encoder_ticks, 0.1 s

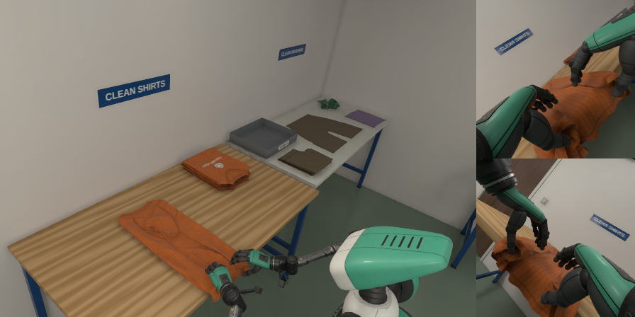R joints 58 54 -75 117 -24 -34 88, 568 -58 827, 60 31 -74, 66 34 67, 65, tips 16 8 126, 21 90 126, 4 87 127, -15 89 124, -30 88 110. L joints 66 48 -75 111 5 -36 66, 595 46 828, 47 -25 -85, -75 40 -53, 66, tips 15 -7 126, 21 -89 127, 4 -88 127, -14 -87 124, -30 -89 109. Torso joints 181. Base. Camera 48 806 1964, 49 -70 -51, -77 -62 11
2708,2658,1189,3375,1770,1658,3050,65,16,8,126,21,90,126,4,87,127,-15,89,124,-30,88,110,2798,2597,1192,3310,2106,1639,2794,66,15,-7,126,21,-89,127,4,-88,127,-14,-87,124,-30,-89,109,181,0,0,2048

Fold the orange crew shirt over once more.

2708,2656,1190,3373,1770,1658,3049,84,15,-3,124,21,96,125,4,96,125,-13,96,121,-28,97,106,2818,2594,1180,3310,2146,1619,2775,86,15,5,124,21,-95,125,4,-96,125,-13,-95,122,-28,-96,106,181,0,0,2048
